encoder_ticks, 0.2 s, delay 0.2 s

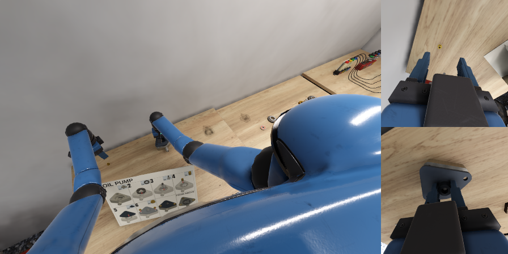R joints -12 33 50 0 -83 24, 609 -99 77, 0 0 -100, -19 -98 0, 27. L joints 3 35 61 0 -96 -76, 640 245 158, 0 0 -100, -96 -29 0, 62. Torso joints 845. Base. Head -28 55. Camera 95 -34 910, 51 -27 -82, -47 -88 0
1907,2426,2615,2049,1104,2316,27,2082,2449,2741,2047,957,1178,62,845,0,0,2048,1730,2673

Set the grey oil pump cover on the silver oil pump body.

1907,2432,2587,2049,1127,2315,14,2083,2448,2744,2047,956,1178,62,845,0,0,2048,1731,2673
